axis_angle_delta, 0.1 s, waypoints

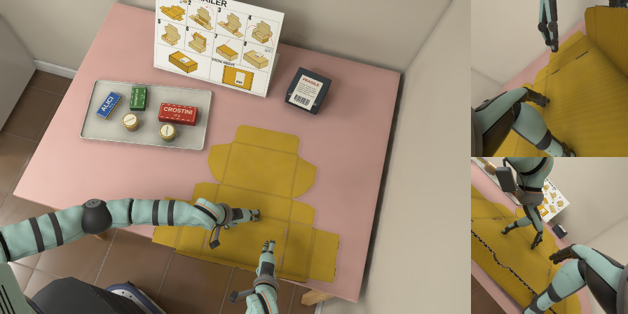R 564 -270 851, 22 11 -97, 87 43 24, 81, tips 13 -12 103, 18 88 105, 3 89 106. L 618 -141 793, 3 -2 -100, -84 55 -3, 81, tips 13 10 103, 18 -88 105, 3 -90 105. Base. Camera 369 -327 2080, 29 24 -93, 64 -77 0

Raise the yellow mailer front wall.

right position: 0.2 0.0 -0.2; rotation: 0.22 -0.97 0.15 0.2; thumb: 0.0 0.1 0.1; index: 0.0 0.2 0.0; middle: 0.0 0.0 0.0
left position: -0.2 0.1 -0.8; rotation: 0.41 0.91 0.08 1.0; gripper: 7.1; thumb: -0.2 -0.5 0.1; index: 0.0 -0.1 -0.1; middle: 0.3 1.0 0.2
base: -0.1 0.1 -0.1
